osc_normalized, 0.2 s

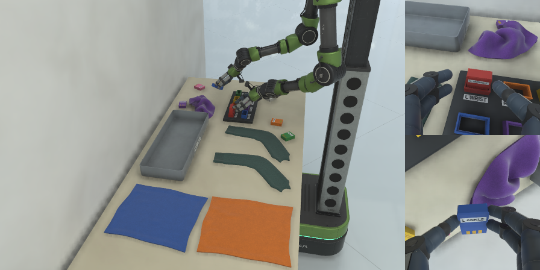R 556 -143 95, 67 19 -72, 21 88 43, 37, tips 0 -26 145, 12 29 146, -12 27 147. L 428 54 87, 81 10 -58, 9 -99 -5, 57, tips 0 38 145, 12 -37 147, -12 -37 146. Base. Camera 151 1810 1080, 22 -80 -55, -97 -23 -4

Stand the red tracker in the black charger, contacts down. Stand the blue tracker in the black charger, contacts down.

[-0.042, 0.048, 0.030, 0.177, -0.070, -0.052, 0.65, 0.000, 0.000, 0.000, 0.000, 0.000, 0.000, 0.000, 0.000, 0.000, -0.062, 0.096, 0.038, 0.014, 0.015, -0.025, 0.09, 0.000, 0.000, 0.000, 0.000, 0.000, 0.000, 0.000, 0.000, 0.000, 0.000, 0.000, 0.000]
